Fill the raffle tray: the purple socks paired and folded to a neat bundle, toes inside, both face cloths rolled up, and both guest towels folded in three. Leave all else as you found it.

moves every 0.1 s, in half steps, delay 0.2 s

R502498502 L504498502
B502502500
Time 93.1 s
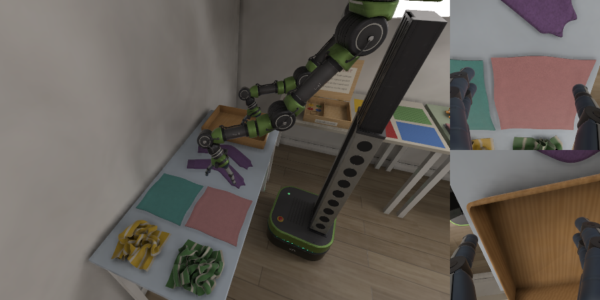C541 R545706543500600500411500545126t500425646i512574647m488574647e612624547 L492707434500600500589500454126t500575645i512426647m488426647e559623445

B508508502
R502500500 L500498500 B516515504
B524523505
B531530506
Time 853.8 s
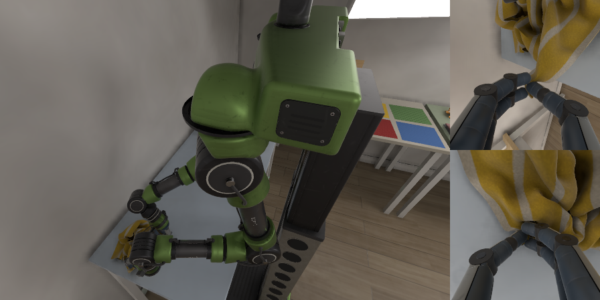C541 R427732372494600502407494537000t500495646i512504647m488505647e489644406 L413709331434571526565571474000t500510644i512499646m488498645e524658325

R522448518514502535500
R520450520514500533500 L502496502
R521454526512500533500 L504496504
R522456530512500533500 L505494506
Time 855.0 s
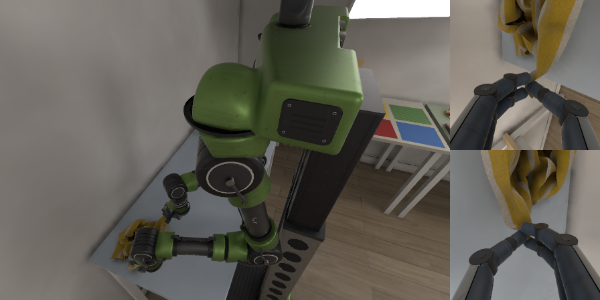C541 R435712385446582522424442531000t500495646i512503647m488505647e528660419 L414706333434571526566570474000t500510644i512499646m488498645e526658324

hold
hold
hold
hold
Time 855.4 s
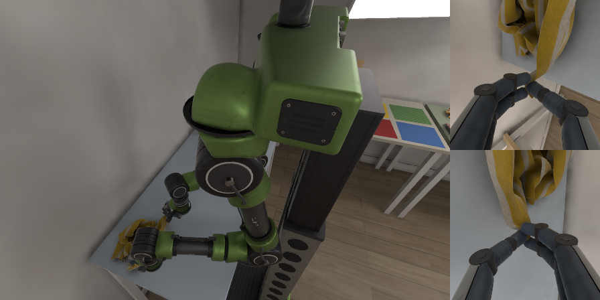C541 R435711386446581522425442530000t500495646i512503647m488505647e528661419 L414706333435571526566570474000t500510644i512499646m488498645e526658324

R504494502 L502494500
R504482502e502482502 L502482500e498482502
R502466500e502464502 L502464500e500464500
R502448500e500450500 L502448500e500450500
R502436500e500448500 L504436502e498448500
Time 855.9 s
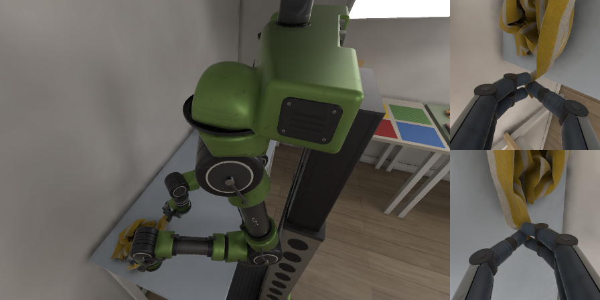C541 R436709386446581522425442530000t500495646i512503647m488505647e528658420 L414703333435571526566570474000t500510644i512499646m488498645e525655324

R502436500e500448500 L504436502e498448500
R502440500e500448500 L502440502e498448500
R502446500e502448500 L502448500e498448500
R502448502e502448502 L502448500e498448502
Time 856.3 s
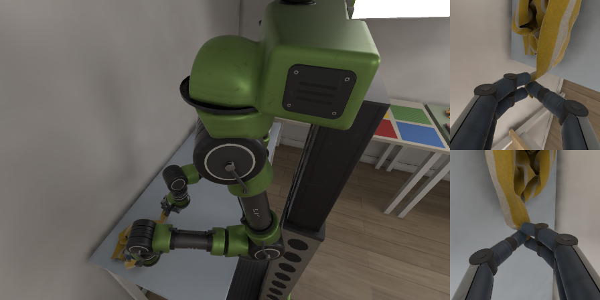C541 R436698386446581522425442530000t500495646i512503647m488505647e528649419 L414693333435571526566570474000t500510644i512499646m488498645e525647324

R502448502e502448502 L502448500e500448502
R502450502e502448502 L502448500e500448500
R502458500e502448500 L502458500e500448500
R502474500e502462500 L502472500e500460500
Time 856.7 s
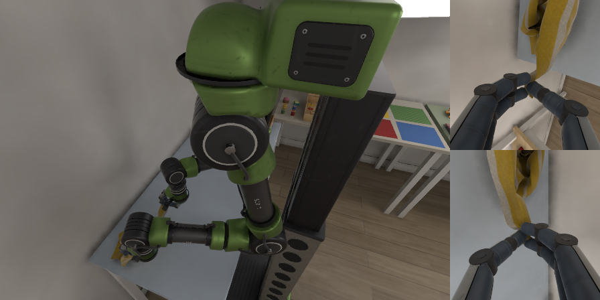C541 R435690386446581522425442530000t500495646i512503647m488505647e528640420 L414684333435571526566570474000t500510644i512499646m488498645e525638324

hold
L504496502
hold
hold
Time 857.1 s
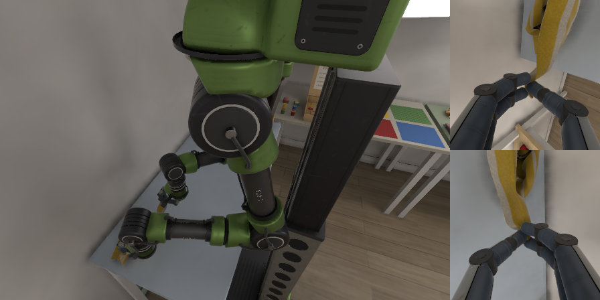C541 R435687386446581522425442530000t500495646i512503647m488505647e528635420 L414681333435571526566570474000t500510644i512499646m488498645e525633324

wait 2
R498482504503500506500 L496486502502500502500
R495466509503498512500 L491472505503500506500
R488444515506498517500 L485454512505500509500
R482428522509500523500 L482444518506502513500
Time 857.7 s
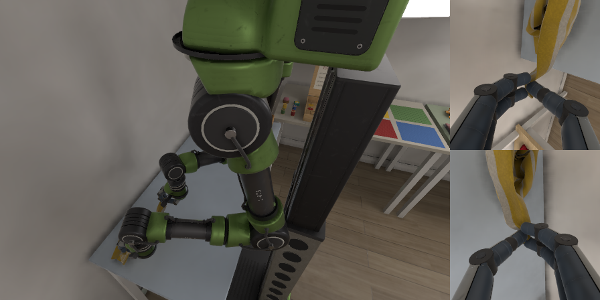C541 R435684386444580523426439530000t500495646i512503647m488505647e529636420 L413679333434570527565571474000t500510644i512499646m488498645e525633324

R481418528511500527500 L478434523506502515500
R482414532511500529500 L477430525506500517500
R482414534511500529500 L477428529506500517500
R480416537511500529500 L479430531506500517500
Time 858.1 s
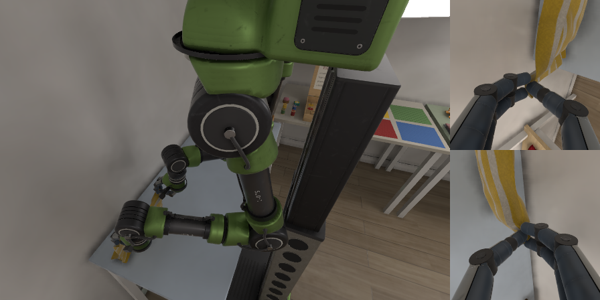C541 R431671390433570526435428526000t500495646i512503647m488505647e531636421 L409669337428564529559577476000t500510644i512499646m488498645e524633324

R482418538511500527500 L479430531506500515500
R482420540511500527500 L480428533508500515500
R483420544509500523500 L480426537508500517500
R483422546508500521500 L480424540508500517500
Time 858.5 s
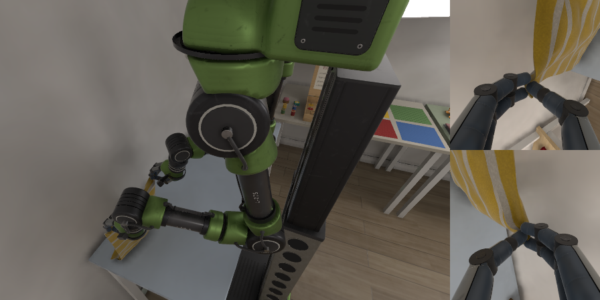C541 R427657397423556530447417521000t500495646i512503647m488505647e534636423 L405657342423556531552583480000t500510644i512499646m488498645e523634322

R486422552506502517500 L483424546506500517500
R488424554506502517500 L486424550506502517500
R488424558506500517500 L488424554506502517500
R491426559508500517500 L488424558508500517500
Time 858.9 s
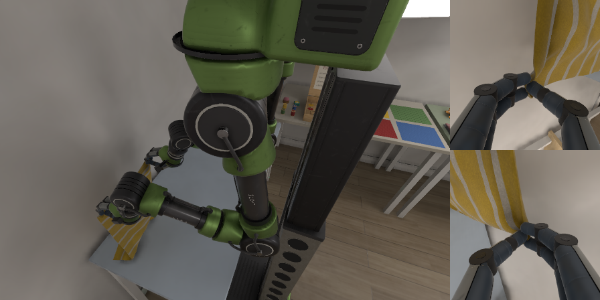C541 R424644405417546532457411517000t500495646i512503646m488505646e535636423 L402644350418546533543589483000t500510644i512499646m488498645e519634321

R493426563508500517500 L491424559508500517500
R495428563508502517500 L493426561508500517500
R495430565506502517500 L495428561506500515500
R497432565506502515500 L497432561506500515500
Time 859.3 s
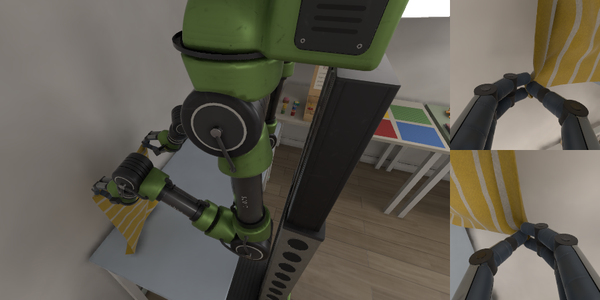C541 R422631416413537533466407513000t500495646i512503646m488505646e535636424 L399631360414537535534593487000t500510644i512499646m488498645e514635319

R500434566506500513500 L497432563506500513500
R502436568506500513500 L499434564506502513500
R502438572506502513500 L502436566506502513500
R504438574506502513500 L504438568506500513500
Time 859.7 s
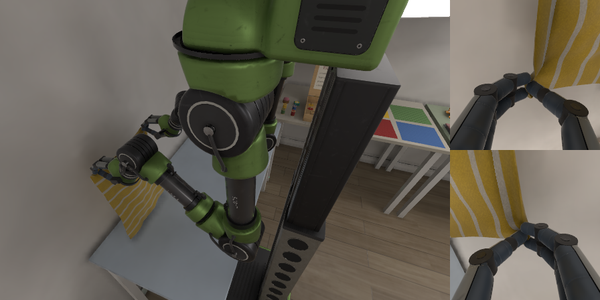C541 R421620427411529534473404511000t500495646i512503646m488505646e535636425 L398620371411529536527596490000t500510644i512499646m488498645e506636320

R507440576506502513500 L506440572505500511500
R509444576506500513500 L508444572503500512500
R509452565505500511500 L507452562503500510500
R508462551 L505462548503500508500
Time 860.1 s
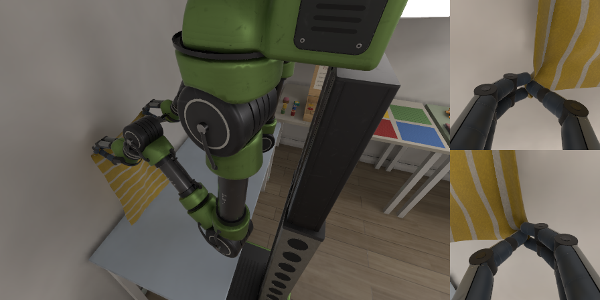C541 R422610440409521535481402508000t500495646i512503646m488505646e535636426 L399609383409521536520598493000t500510644i512499646m488498645e498636325

R505476530503502506500 L505476528503500506500
R506488513
hold
hold
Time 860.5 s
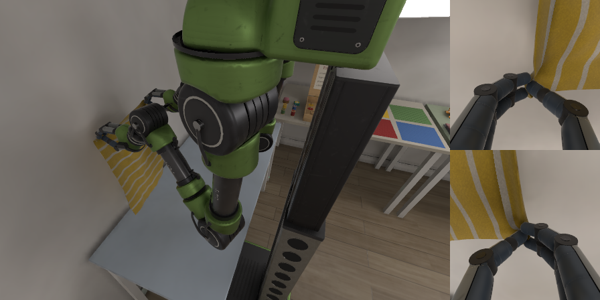C541 R422605447408517536484401506000t500495646i512503646m488505646e534636426 L400604390409517537516598494000t500510644i512499646m488498645e495636328

hold
R502500500
hold
hold
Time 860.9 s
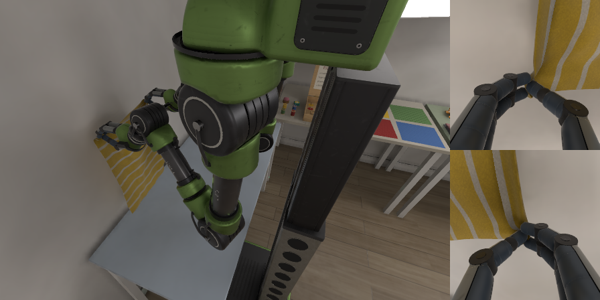C541 R422604447408516536485401506000t500495646i512503646m488505646e534636426 L400604390409517537516599494000t500510644i512499646m488498645e495636328

hold
hold
hold
hold
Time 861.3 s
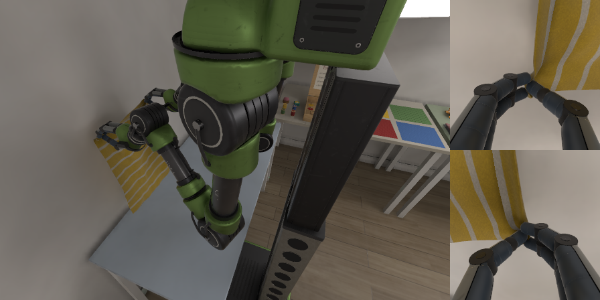C541 R422605447408516536485401506000t500495646i512503646m488505646e534636426 L400604390409517537516599494000t500510644i512499646m488498645e495636328

hold
hold
B500498500
B500492500
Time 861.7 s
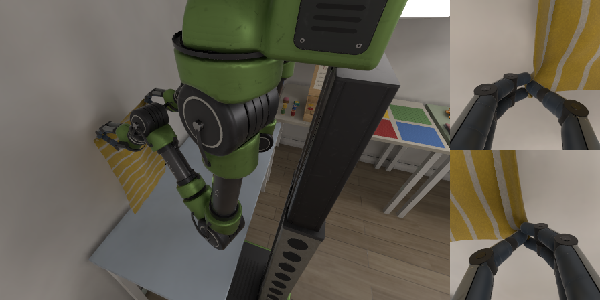C541 R422604447408516536485401506000t500495646i512503646m488505646e534636426 L400604390409517537516599494000t500510644i512499646m488498645e495636328

B499482500
B499473500
B499464500
B499456501
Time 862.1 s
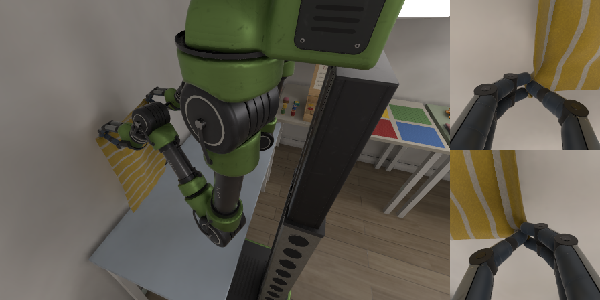C541 R425604451408516536485401506000t500495646i512503646m488505646e537636433 L402604394409517537516599495000t500510644i512499646m488498645e498636334

B499450501
B499445500
B498441500
B498438501
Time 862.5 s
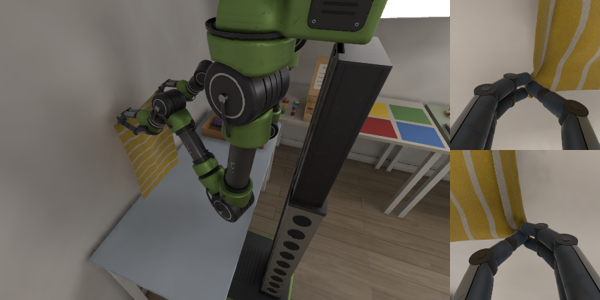C541 R434604473408516536485401506000t500495646i512503646m488505646e546636453 L411604416409517537516599494000t500510644i512499646m488498645e506636354

B498437501
B498437500
B498438500
B498441501
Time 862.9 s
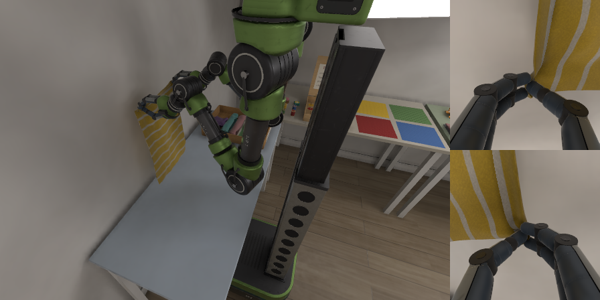C541 R445604498408516536485401506000t500495646i512503646m488505646e557636478 L423604441409517537516599494000t500510644i512499646m488498645e518636379

B498445501
B499451500
B499458500
B499465500
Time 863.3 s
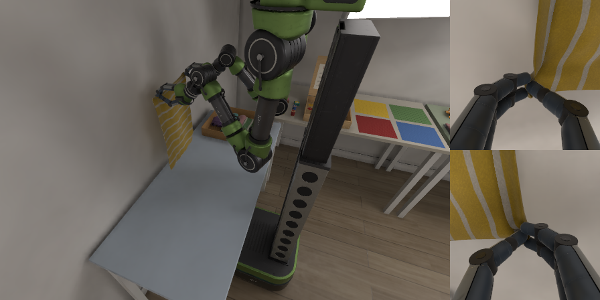C541 R455605521408516536485401506000t500495646i512503646m488505646e567636500 L433604464408517536516599494000t500510644i512499646m488498645e528636402

L497502488 B499473500
B500482500
B500492500
hold
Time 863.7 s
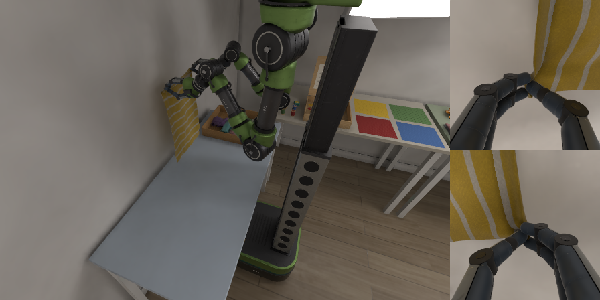C541 R460605532408516536485401506000t500495646i512503646m488505646e572636512 L438604475408517536516599494000t500510644i512499646m488498645e532636413

hold
hold
hold
hold
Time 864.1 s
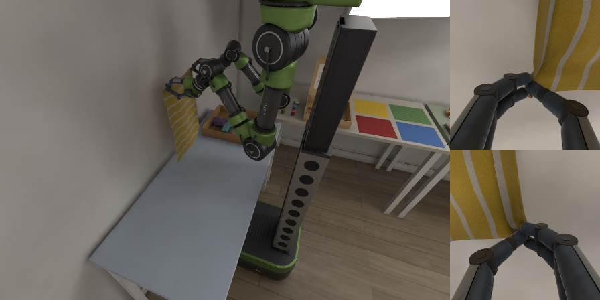C541 R459604531408516536485401506000t500495646i512503646m488505646e572636512 L437604474408517536516599495000t500510644i512499646m488498645e533636413

L505498506
hold
R502498498
hold
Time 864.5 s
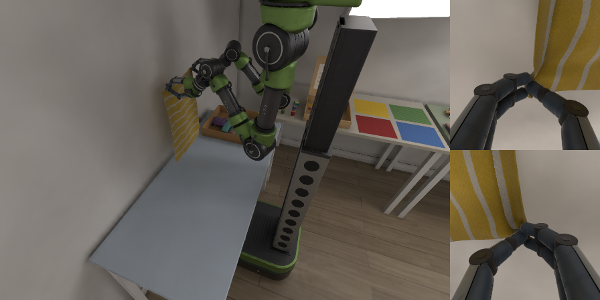C541 R460604532408516536485401506000t500495646i512503646m488505646e572636512 L438604475408517536516599494000t500510644i512499646m488498645e532636414

hold
hold
hold
hold
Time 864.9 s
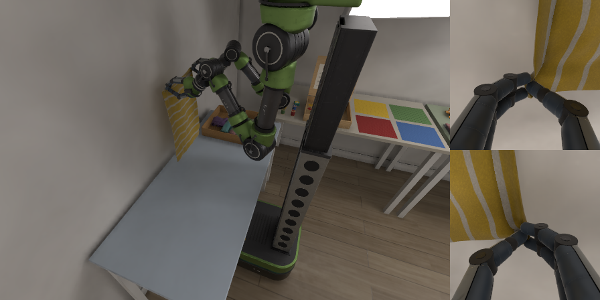C541 R460604531408517536485401506000t500495646i512503646m488505646e572636512 L437604475408517536516599494000t500510644i512499646m488498645e532636414

hold
hold
hold
hold
hold
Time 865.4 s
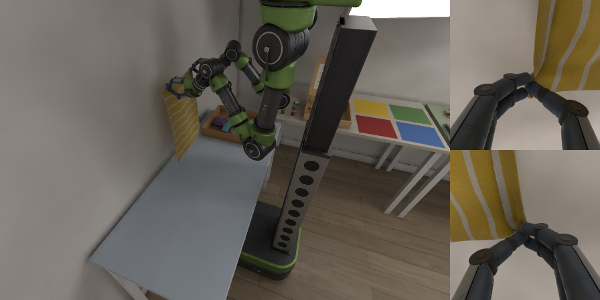C541 R460604532408517536485401506000t500495646i512503646m488505646e572636512 L437604475408517536516599494000t500510644i512499646m488498645e532636414

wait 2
R489506505500500498500 L488506503500500498500
R475514511498500496500 L473514509500500496500
R458526517497500492500 L458526517497500494500
R450536520497502490500 L450536522495500491500
R454546519495502489500 L454544519493500489500
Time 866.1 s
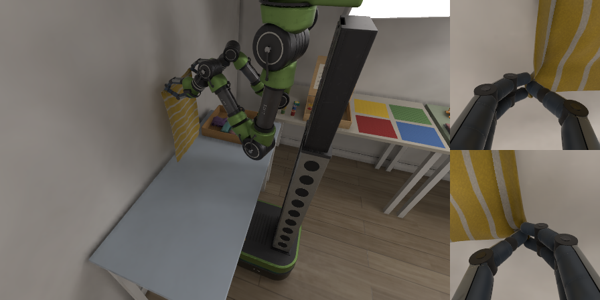C541 R457606533408518536483402507000t500495646i512503646m488505646e568636512 L435606476409519536518598494000t500510644i512499646m488498645e530636416

R467550514495502489500 L465550514493500489500
R487554506494500487500 L487554506494502487500
R504556500494500485500 L504556500494502485500
R519560494494500483500 L519560492494500483500
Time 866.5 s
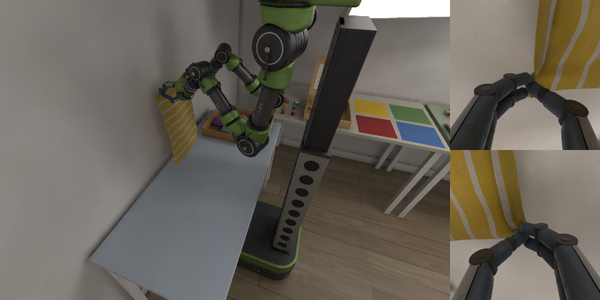C541 R449614536410525536477403510000t500495646i512503646m488505646e564635513 L427614479410526535524597490000t500510644i512499646m488498645e526635418

R529562489494500481500 L527562489492500483500
R535562486494500483500 L535562486492500483500
R540562483494500485500 L540562483494500485500
R546560483494500487500 L548560480494500487500
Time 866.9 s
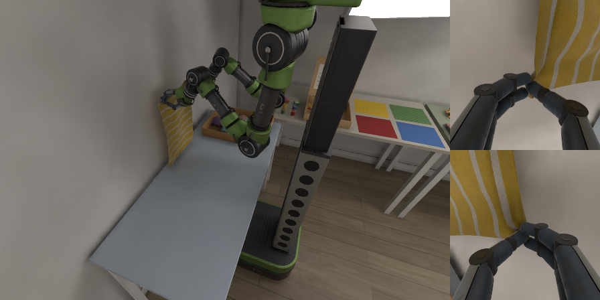C541 R452625535413536535467407513000t500495646i512503646m488505646e567636513 L430625478413536535533593487000t500510644i512499646m488498645e529636416

R554558480494500487500 L556558478494500487500
R562556477494500487500 L562556475494500487500
R566556474494500487500 L564556475494500487500
R566556474494500487500 L566556474494500487500
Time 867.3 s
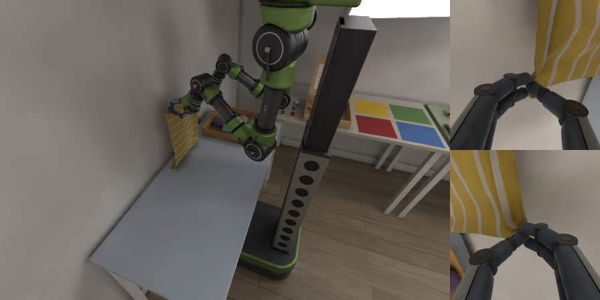C541 R460635531416544533459410516000t500495646i512503646m488505646e576636512 L438635475417544533541590483000t500510644i512499646m488498645e536637410

R566558474494500487500 L566558474494500487500
R564562477494500485500 L564562475494500485500
R564564475494500483500 L564564475494500483500
R566566474492500483500 L563566473494500483500
